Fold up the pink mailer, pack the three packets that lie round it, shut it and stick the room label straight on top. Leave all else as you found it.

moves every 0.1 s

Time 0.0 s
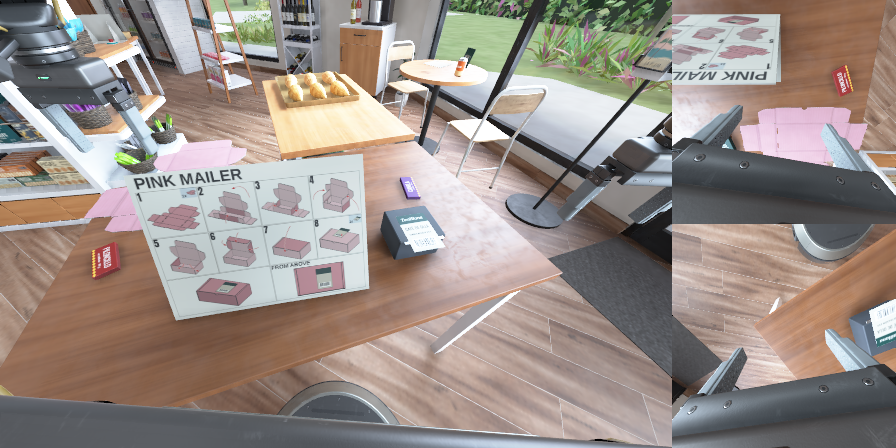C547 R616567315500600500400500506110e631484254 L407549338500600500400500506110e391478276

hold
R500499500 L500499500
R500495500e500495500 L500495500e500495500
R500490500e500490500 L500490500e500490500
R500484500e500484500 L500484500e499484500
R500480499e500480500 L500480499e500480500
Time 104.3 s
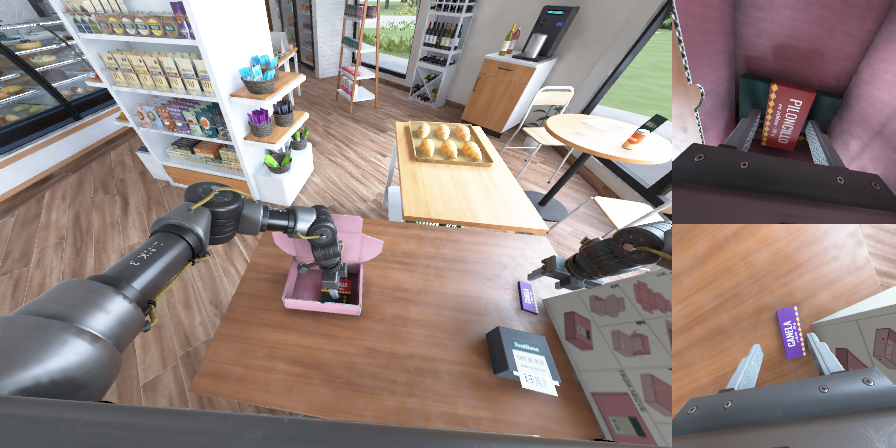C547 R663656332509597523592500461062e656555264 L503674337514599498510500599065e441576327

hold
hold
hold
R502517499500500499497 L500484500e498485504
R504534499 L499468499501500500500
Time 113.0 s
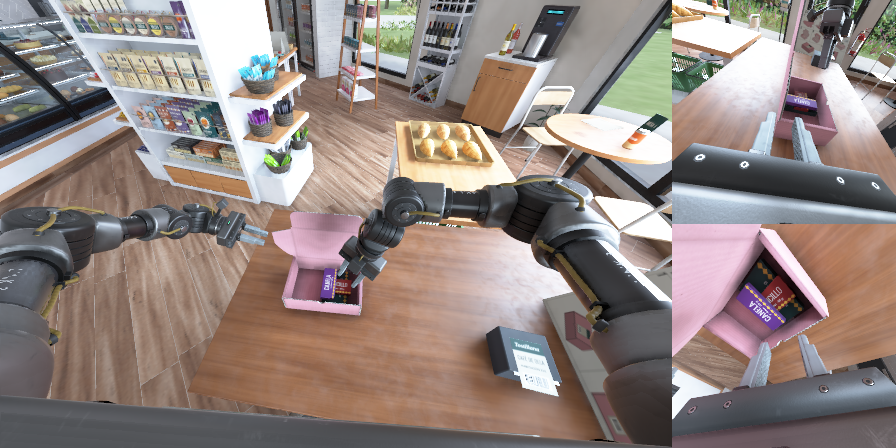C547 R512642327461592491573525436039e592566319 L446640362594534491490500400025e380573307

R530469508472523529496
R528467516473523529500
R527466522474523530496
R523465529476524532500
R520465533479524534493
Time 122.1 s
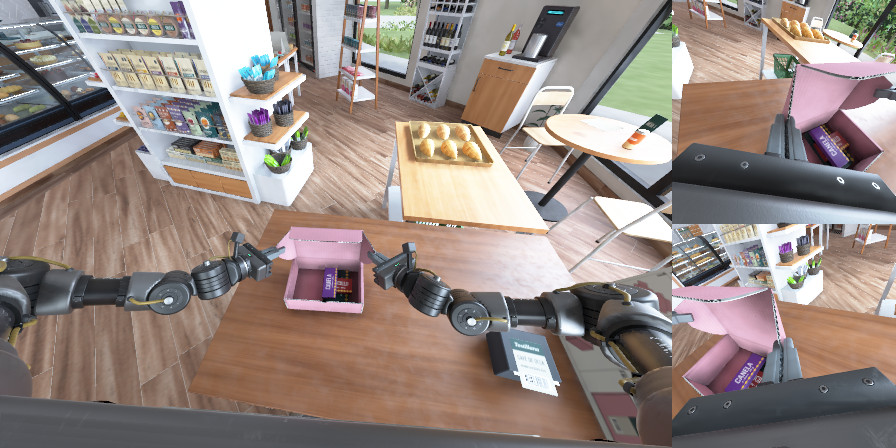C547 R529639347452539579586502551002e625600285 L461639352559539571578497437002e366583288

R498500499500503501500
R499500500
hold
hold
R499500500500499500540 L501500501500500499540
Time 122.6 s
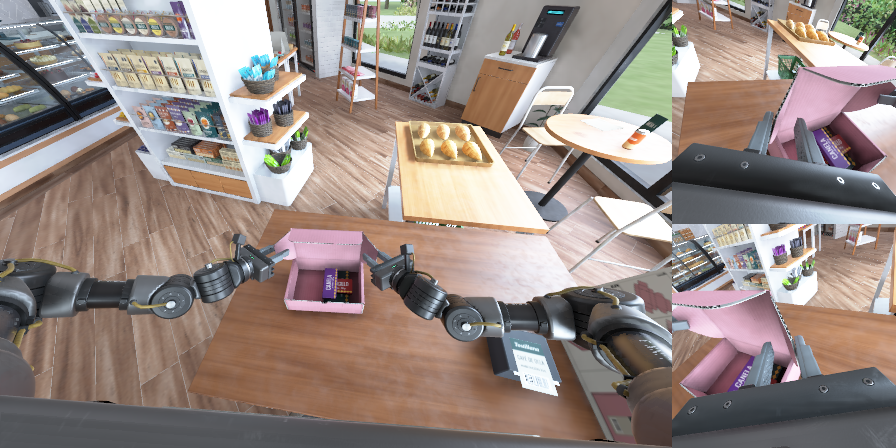C547 R529639347456538581588503547030e624602285 L462639352556539573580497440031e367584288

R498499502500496503540 L502499502499504497540
R498497504499492506540 L504498504498509495540
R497495507498485509540 L505496507497515492540
R494494509497479512537 L508495508495520488540
R491494511496474516500 L510493509494525484540
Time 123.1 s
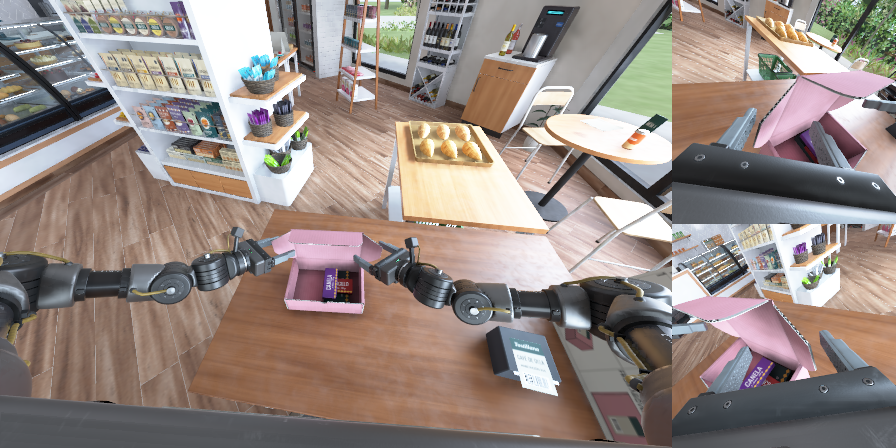C547 R527638349442535574580511559095e629594287 L464638354569535563570489430075e366580290

R489492511495470518500 L512492509493529482500
R487490510495468520500 L514491508492532481500e523502526
R486489508495467520500 L515488507492532481500
R487490506495470518500 L515489504493529483500
R489489505497475515500 L514490502494525486500
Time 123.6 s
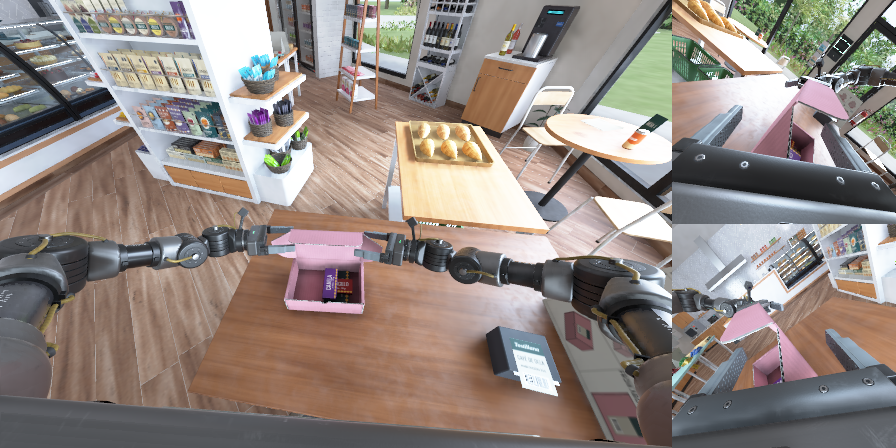C547 R520634354404511527529538588110e623590294 L471633358599511512516462409110e377583301

R490491501498481511500 L510492499496519489500
R492494497498488508500 L507493496498512492500
R493496493499494504500 L506496492499506496500
R493498489 L507498488
R491498488 L507499486
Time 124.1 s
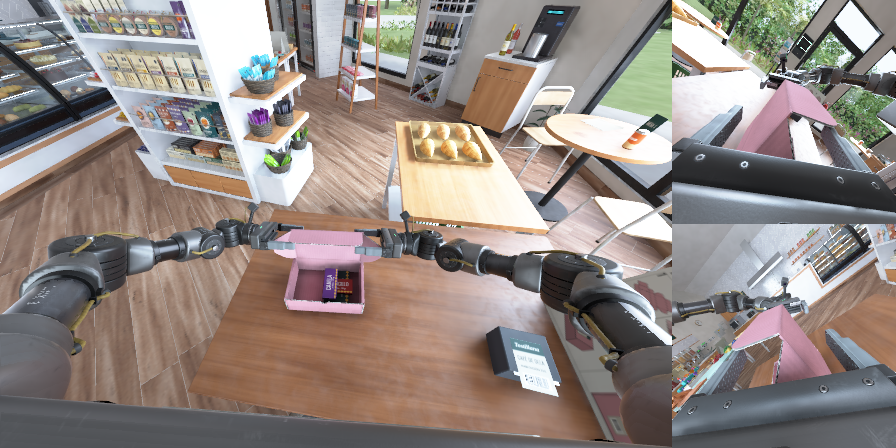C547 R516631353400500507506542590110e616594298 L475631356600500492493457410110e386589305

R490499487 L508499486
R487499488 L510499487
R486499490 L512499488
R485499493 L514499490
R484499495 L515499493
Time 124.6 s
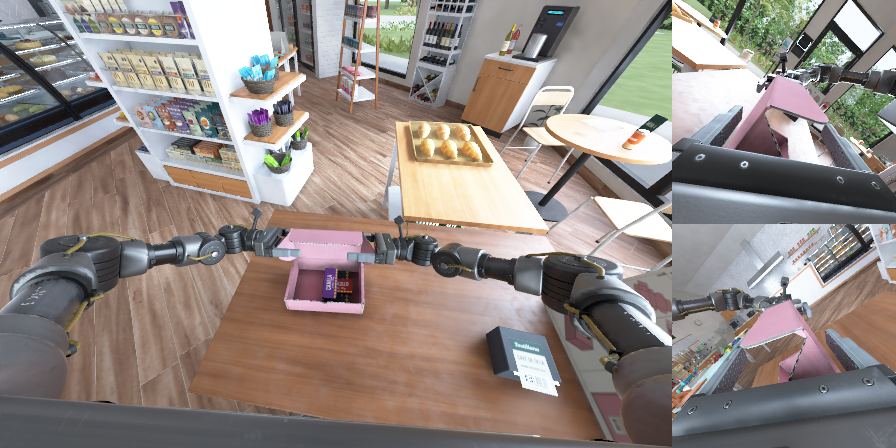C547 R511630348400500507507542590110e616594298 L480630350600500492493458410110e384588304

R484500498 L516500497
R485500501 L515500499
R490500502 L510500500
hold
hold
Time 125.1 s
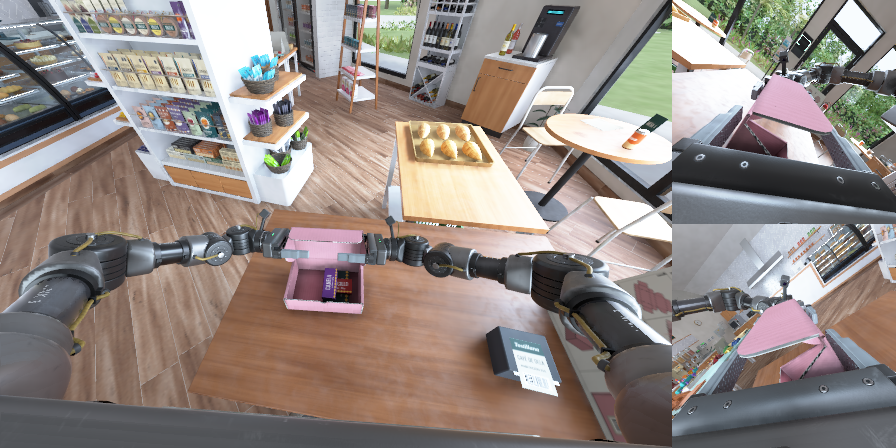C547 R505630347400500507507542590110e612595299 L485630349600500492493457410110e386588306

hold
R493500500500499500500 L508500497500499500500
R486500499 L514501496
R485500499500499500500 L514501496500499500500
R491500500 L508501499501499500500
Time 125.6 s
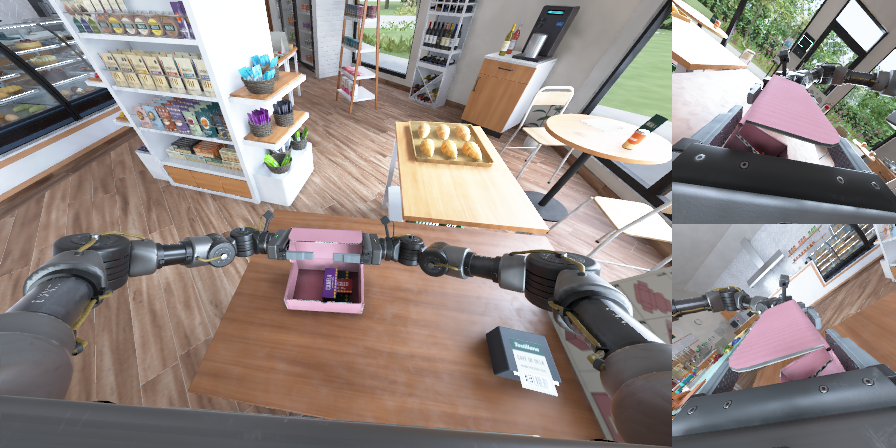C547 R501631347400501507506542590110e610596300 L489630348600501494495458410110e387589306

R494501498501499500500 L506502498
R495503496502499501500 L505503496502501499500
R495505493505498501500e495501502 L505505492505501499500
R495507490508498500500 L504506489508501498500
R494509485513498500500 L504509484512502498500
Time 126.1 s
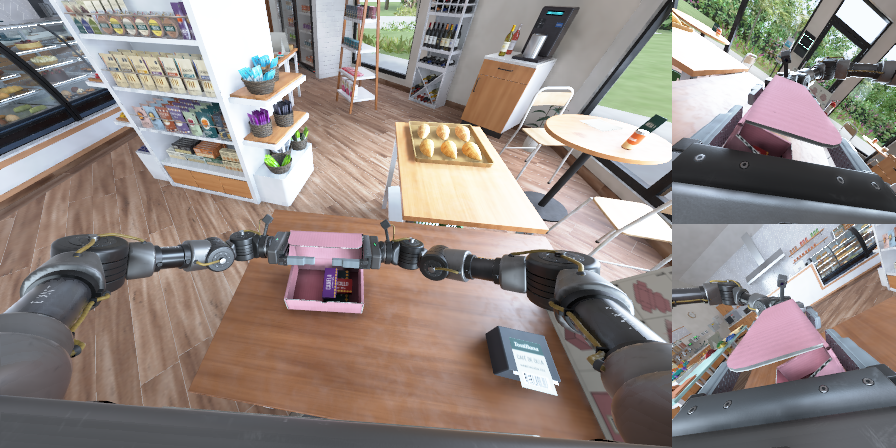C547 R501632345400501507507533594110e610595301 L489632346600501496496467406110e386589306

R494511482517498500500 L504511480516502498500
R494512479519498500500 L504513479518502498500
R494513480519498500500 L504514479519502497500
R494515480519497500500 L504515480519502498500
R494516482519497500500 L504516481519503498500
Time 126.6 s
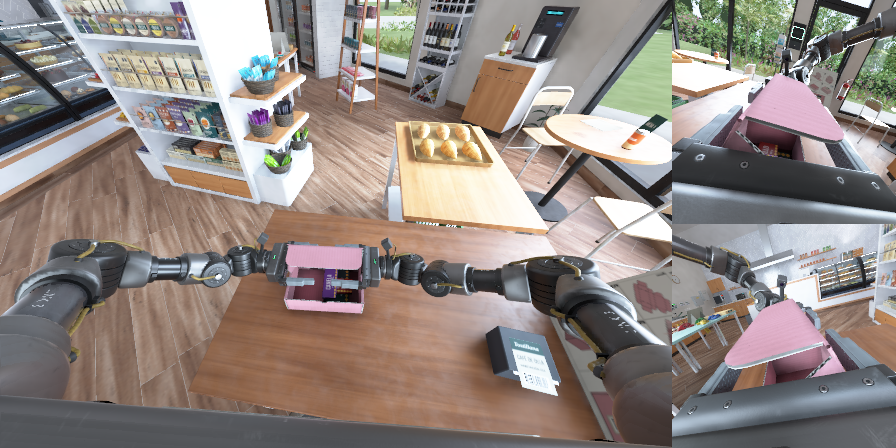C547 R501638336400501508508499600110e612597299 L488638337600501496496501400110e384590304

R494518483519498500500 L504517482519503498500
R494519484519498500500 L504518483519502498500
R494520485519498499500 L504520485519502498500
R495519487516497499500 L504519487516503498500
R498511490504497500500 L501511490504503499500
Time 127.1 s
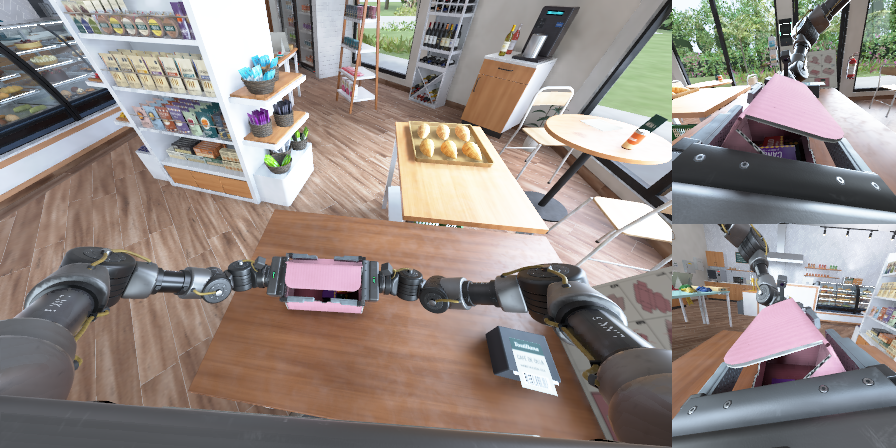C547 R500646329400500508507469595110e610601297 L488646330600500496496531405110e386595302

R502503492491498501500 L498503492491502501500
R502497494482498501500 L497498494482502501500
R502497495479499501500 L497497495479501501500
R501495496480499501500 L498496497479500501500
R501496497483500501486 L498497498482500502486
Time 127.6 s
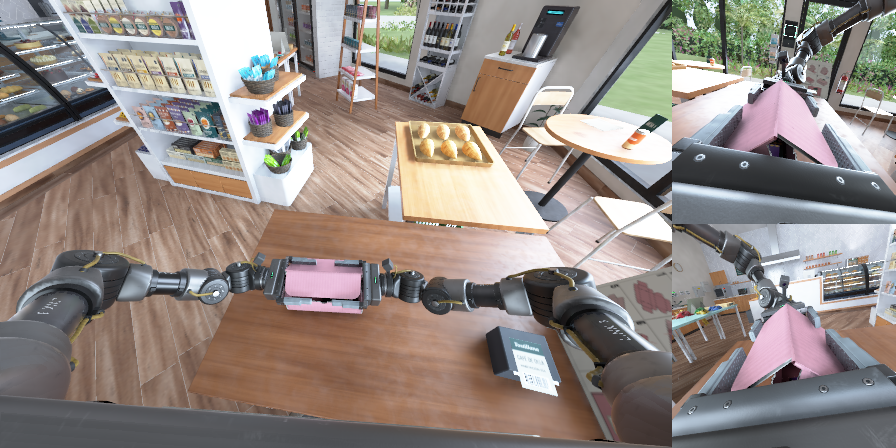C547 R501645326400500505505496600110e612602295 L487645327600500494494504400110e384595300

R502499501489500500500 L498500501489500502500
R503502506497500499477 L497503505497500502477
R505505506506500496500 L496505507507500503500
R506508505513501494487 L494507506514500504483
R507507504518501494500 L493508505518499504500
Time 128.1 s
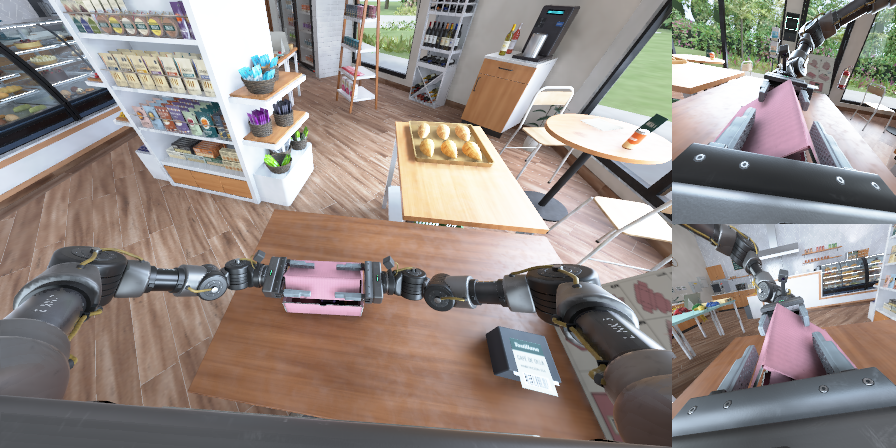C547 R503647328400505506506491599076e613600295 L485647329600505494494510401077e383593301

R506508504519501494491e501491507 L493509504519499504490e500491506
R505507505518501494500 L494507505518499504500
R504507504515501494500 L496507505516499504497
R502506501511501495500 L498507502511499504500
R501507498506501497500 L499508499507499503500
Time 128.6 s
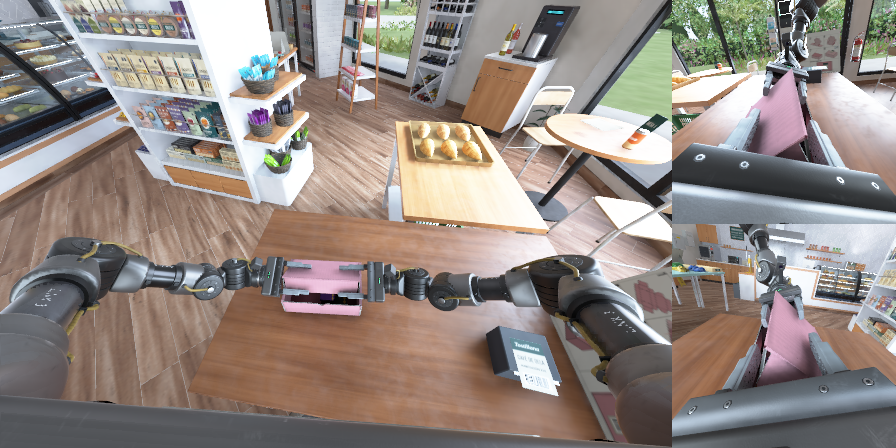C547 R505650329401512510505465594067e613596298 L483650331599512498494535406065e383589303

R499507496503501499500 L499509496503499502500
R499509495 L499511495502499501500
R499510495501500499500 L499511495
R500510495499500500523 L499511495498500501525
R499509491493500500500 L498510491492500501500
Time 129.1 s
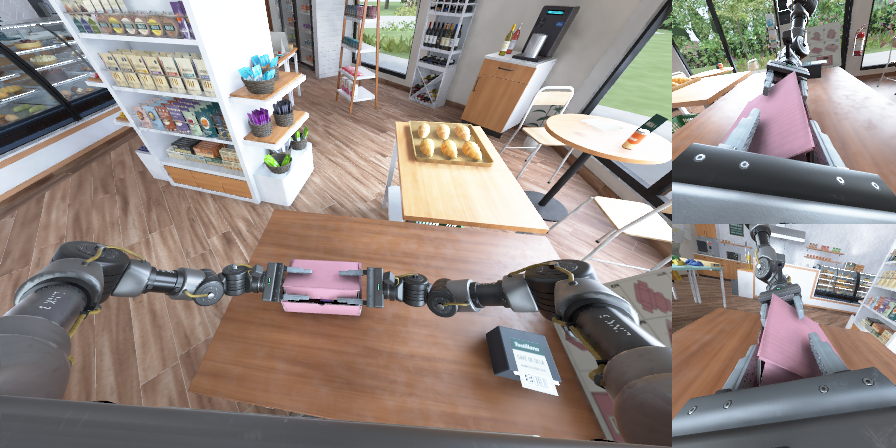C547 R505654328401513511506463593067e613599297 L483653329599512499494538407065e384591302

R499508487487500501500 L498510487487500501500
R499505490485500501500 L499507490484500502500
R500502495485500501500 L499504495484500502500
R500501499485500500500 L500502498484500502500
R500502499485499500500 L500502499484500501500
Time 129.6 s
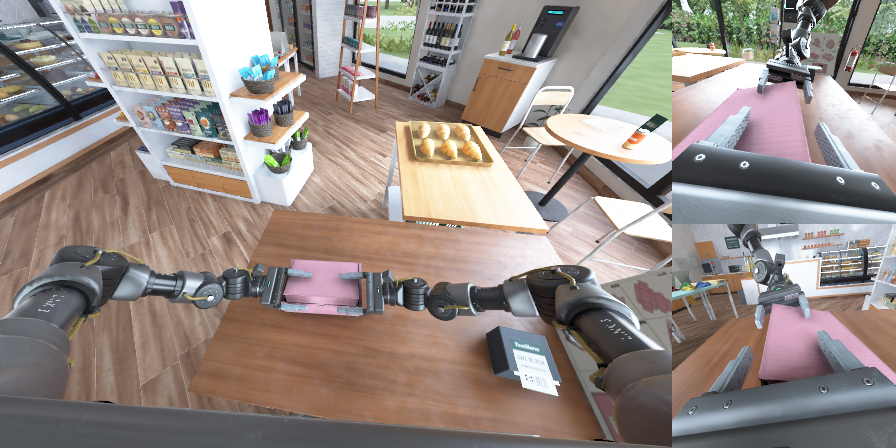C547 R504656323401514508506489599090e613600295 L483656325599514495494512401090e383593301

R500504499485500501500 L500504499484500501500
R500506499486500501500 L500507500485500501500
R500508500490500501500 L500509500490500501500
R500508500 L500509500
hold
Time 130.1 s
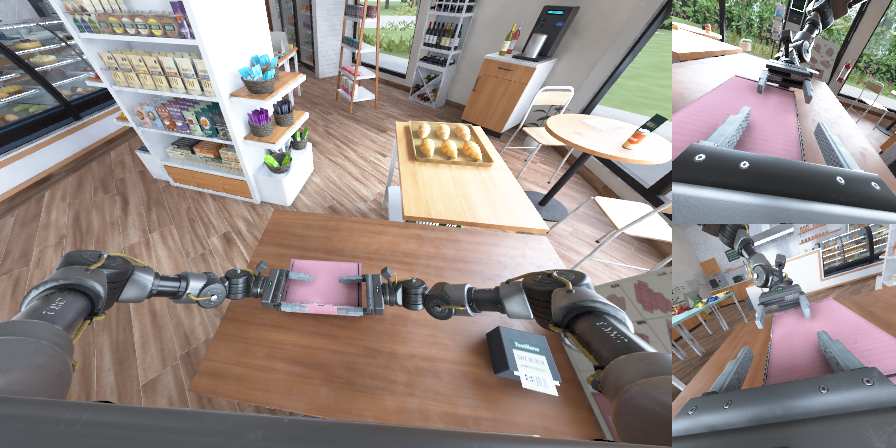C547 R505659323401513505506505600090e612603294 L483659325599513493493496400090e385595300

hold
R500501500 L500502500499499501500
hold
hold
hold
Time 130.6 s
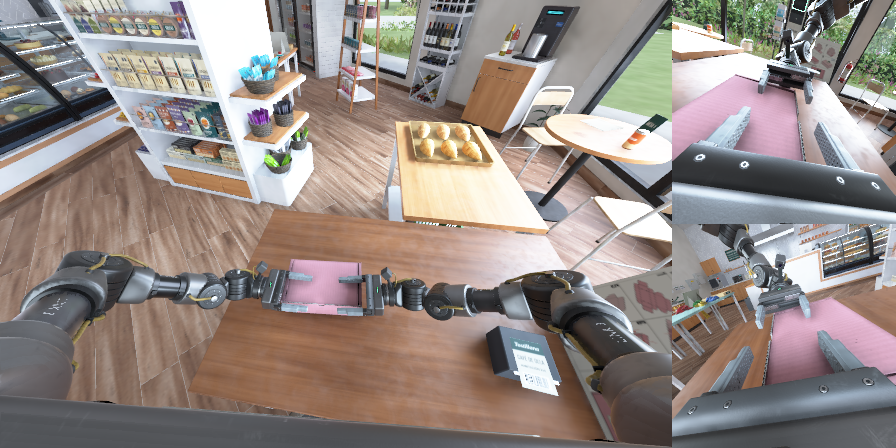C547 R504660323401513505506505600090e612603294 L483659325599513494494496400090e385596300

R503487505500500499480 L498487505499500501480
R508473507499501500500 L497474510499500503460
R520466496493505505500 L500469517501501513460
R532473477487509510488 L504477517503501526460
R542480466483512512500e544502456 L508482522505501534460
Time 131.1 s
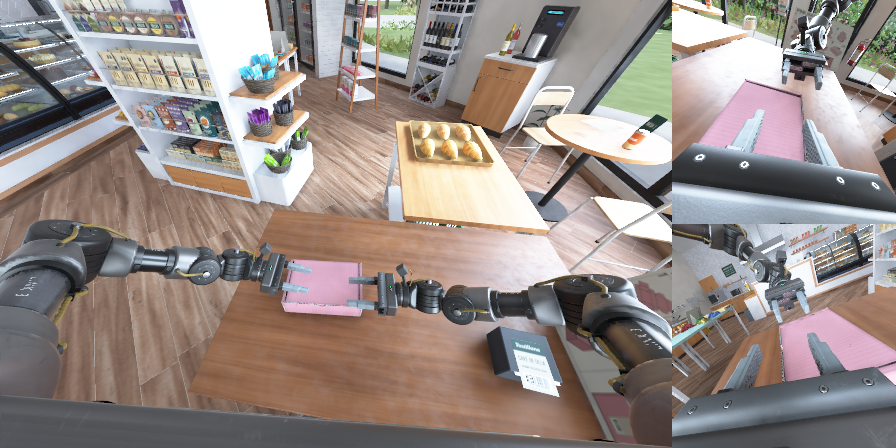C547 R514648319401507512513517598064e623599289 L483649331593535494495496400047e382580306

R547485463482513513500e542503451 L509487524505501536460e519439532
R548489463482514513500e538504448 L508489528505502536460
R547491464483514514494 L505490528504501533500
R547491466483513514500 L503493519503501522500
R549493466483513513500 L501497507501500510500
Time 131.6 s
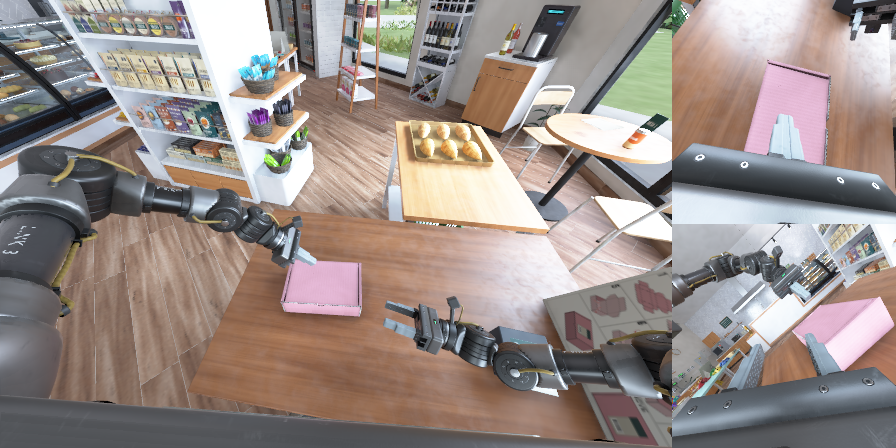C547 R537643302407493535527550582058e640599263 L485645342565576496494500400000e395554320

R550494468484514513500
R551495469484515513494 L499500499
R552497470484515513500e516491456
R555499471483515513500e513490460
R555500472484515513500
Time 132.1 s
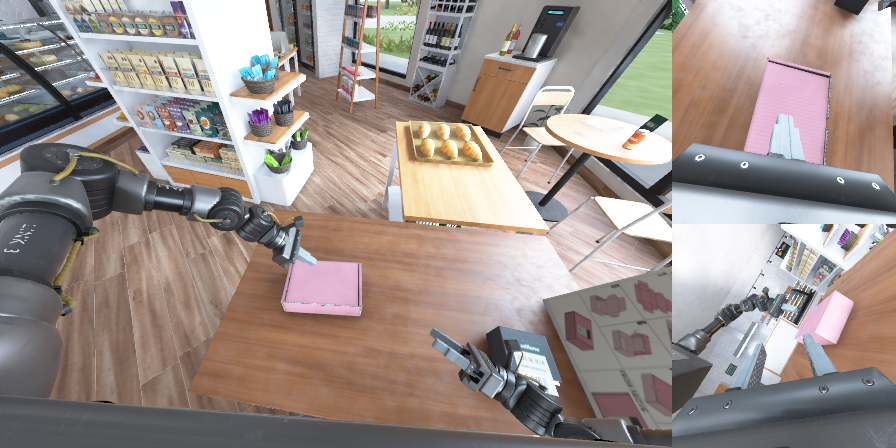C547 R563641287421489560532576557052e651595240 L486645342564576496494500400000e396553321

R555501472485516513494
R555502472485517513500
R555502472485517512500e503494463 L499500500
R556503472486517512500e501493460
R556504472487517512495e500493460
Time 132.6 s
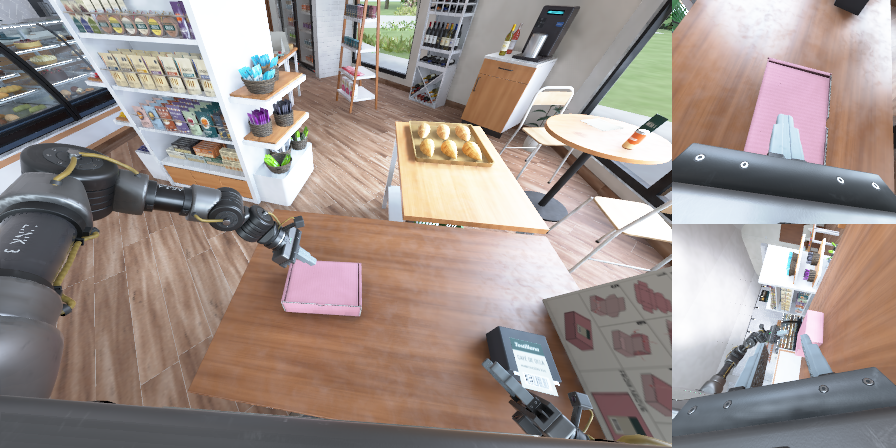C547 R588642275440492580527592529046e654590222 L486645342564576496494500400000e396553321

R551505474488517511500e498494461
R545505477490516510500e496493459
R542505478491515509495e494491456
R545506476491515510500e491489453
R548506474490516511500e490487454
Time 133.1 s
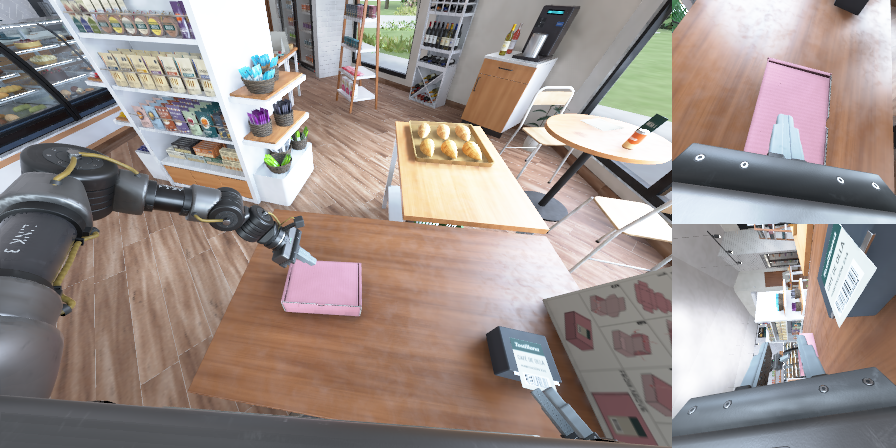C547 R611644263463499593514599507036e652585202 L486645342564576496494500400000e396553321

R544505477491514510500e490490461
R534505481494512509500e491493472
R522504488496508506500e493497481
R513503493498505503500e495499488
R506501497e497499493
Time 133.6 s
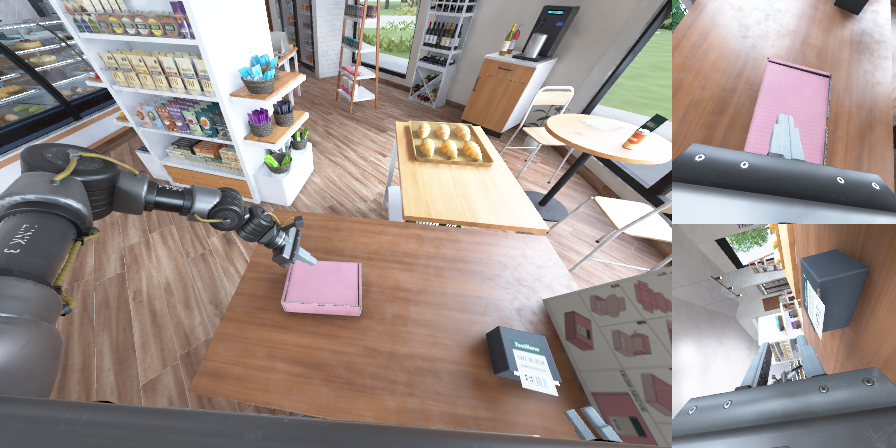C547 R626646255479505598501600495036e648582189 L486645342564576496494500400000e396553321

hold
hold
hold
hold
R500514501e491510491
R499527502500500501494e481521483
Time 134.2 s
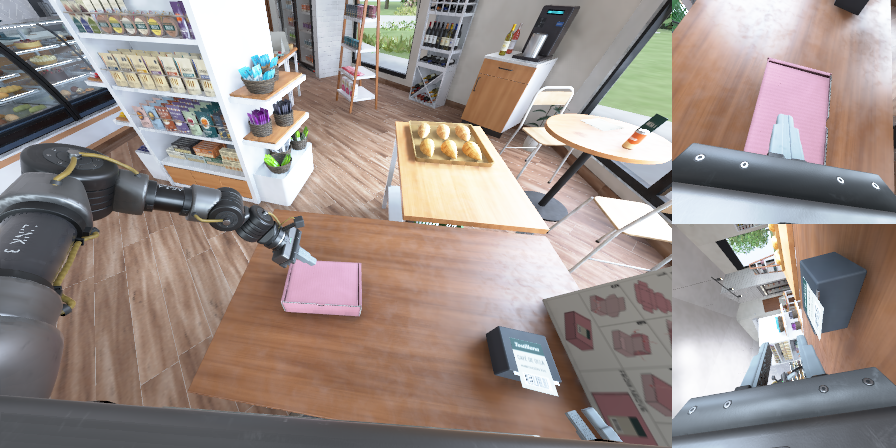C547 R626648255479505598502600495036e647583187 L486645342564576496494500400000e396553321

R499534506e476527481
R498531510e480525490
R497524519e489521502
R495516526e498514511
R495509526499499499500e503507512
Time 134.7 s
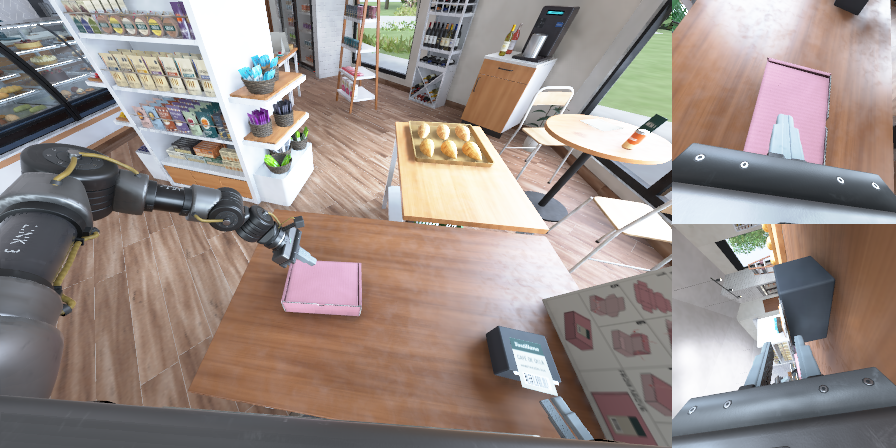C547 R625661261480504598501600496030e639595185 L486645342564576496494500400000e396553321

R495504520e504503510
R497500512
R498499506
R499500502
R500500501
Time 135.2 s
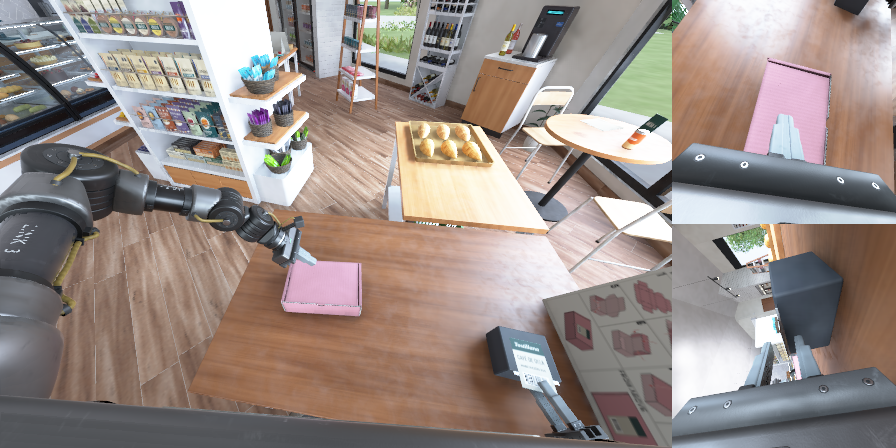C547 R623662269479505598501600495030e640596187 L486645342564576496494500400000e396553321

hold
R500500500500500500470
hold
hold
hold
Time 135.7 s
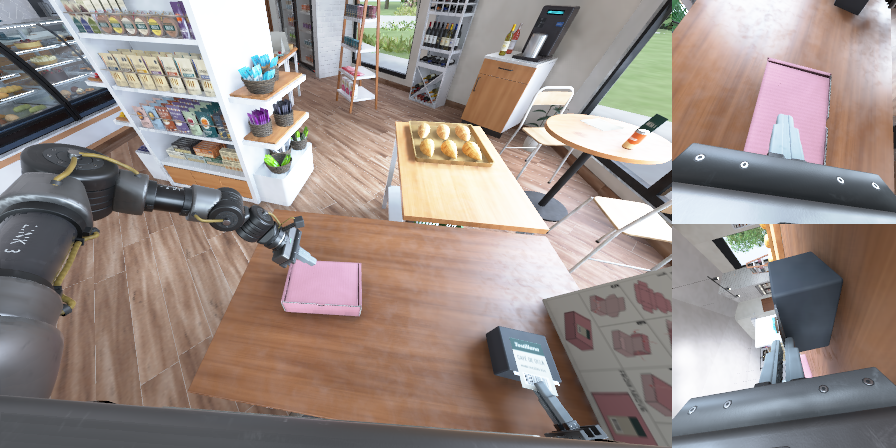C547 R623662269479505598501600495001e640596187 L486645342564576496494500400000e396553321

hold
hold
R500499500
R500493499
R501485496
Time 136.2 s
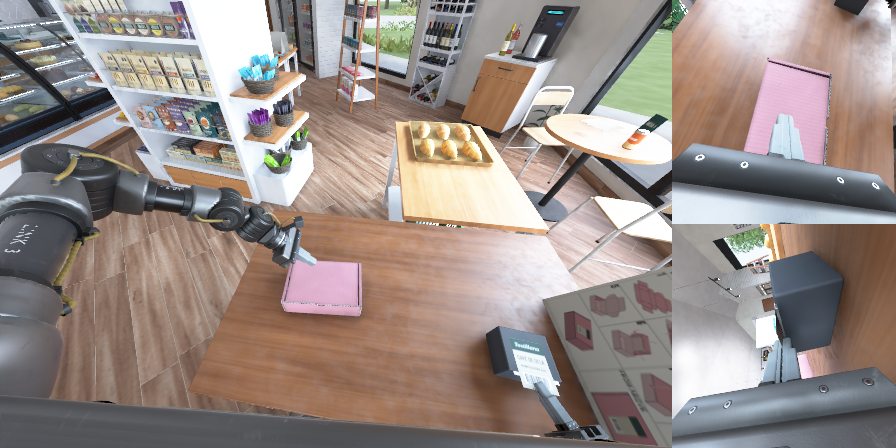C547 R623662269479505598501600495000e640596187 L486645342564576496494500400000e396553321

R503472488
R504462480500500500500
R505460475
R505464475
R504477484
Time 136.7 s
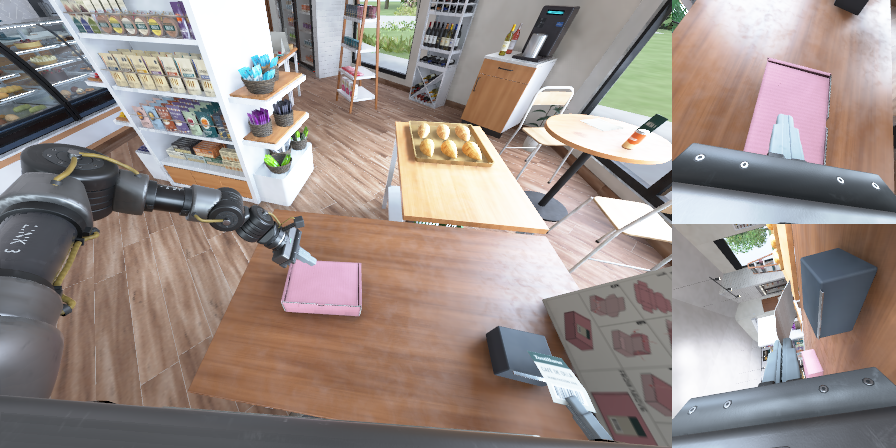C547 R625645259479506598501600494000e648579187 L486645342564576496494500400000e396553321

R502490494
hold
hold
R481496510500499500500
R461493520
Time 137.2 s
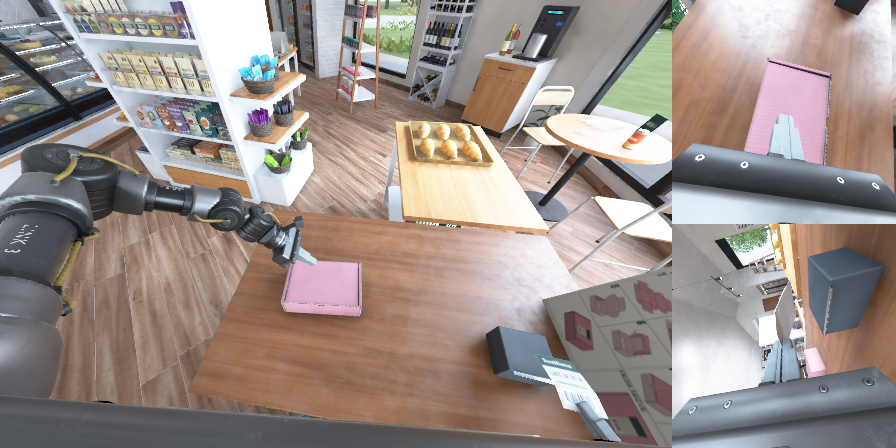C547 R624642259479505598501600495000e649577187 L486645342564576496494500400000e396553321

R449492527500498500500
R448495527499498500500
R448498527499498500500
R447499527499498501500
R447499527499497501500
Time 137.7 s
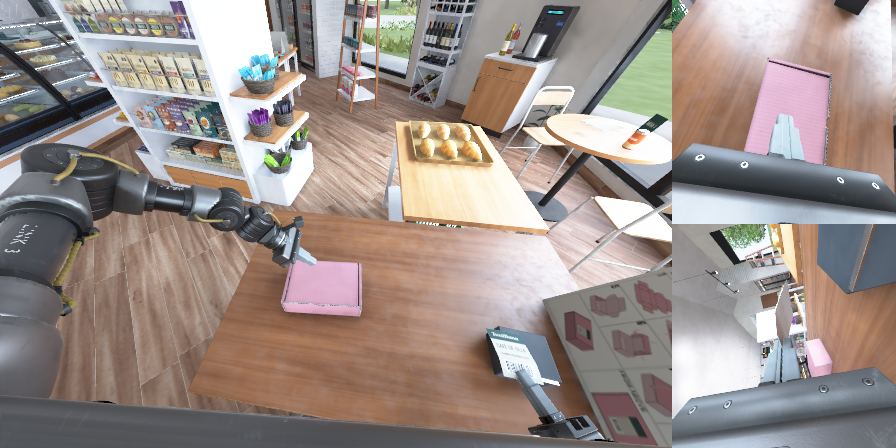C547 R601640271477506597501600494000e647585189 L486645342564576496494500400000e396553321

R447499527
R447500527499497500500
R446501527499497500500e478540505
R447500527499497500500
R448501527
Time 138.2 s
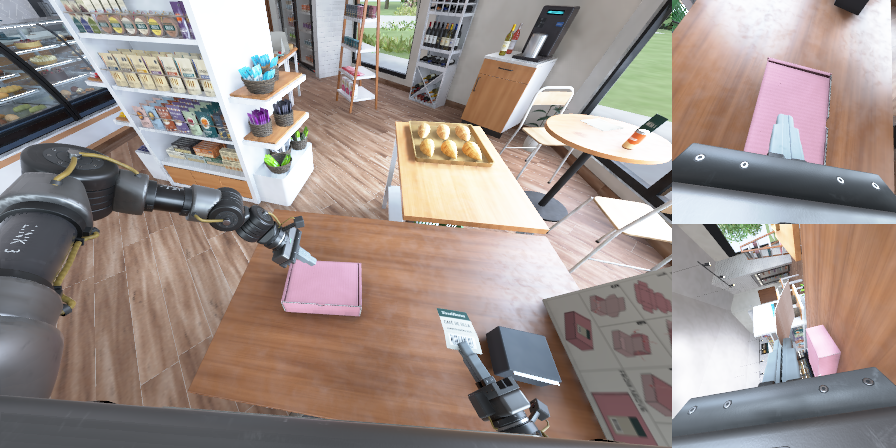C547 R575640285473506596500600493000e636604190 L486645342564576496494500400000e396553321

R447501528499497500500
R446501528
R447501528499497501500
R447502527
R448502527499498500500
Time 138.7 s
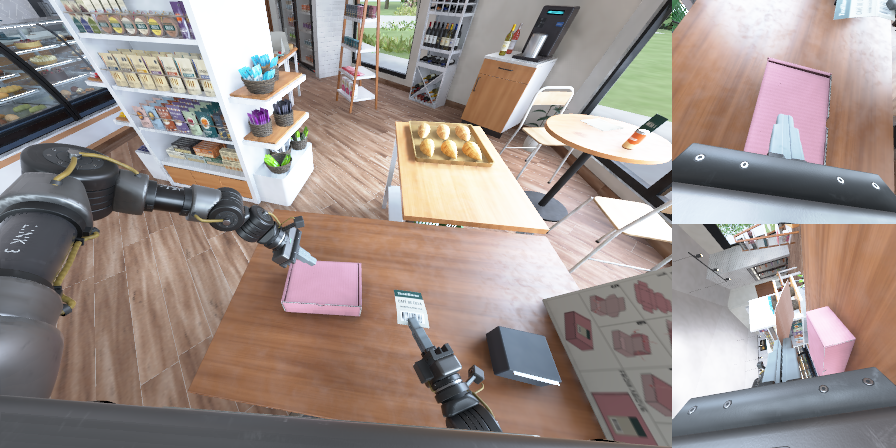C547 R546641300470507595499600492000e616625196 L486645342564576496494500400000e396553321

R447502527499498500500e454534525
R447503527499497500500
R447504528499497500500
R448504528
R448504527498498501500
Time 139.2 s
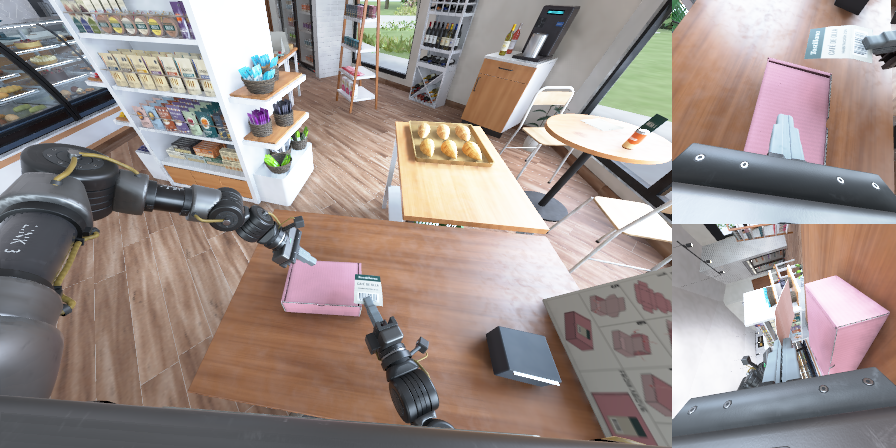C547 R523642312467508594500600492000e592640209 L486645342564577496494500400000e396553321

R448506526498498501500
R451508525499498500500
R460510520499498500500
R471510515
R484510508
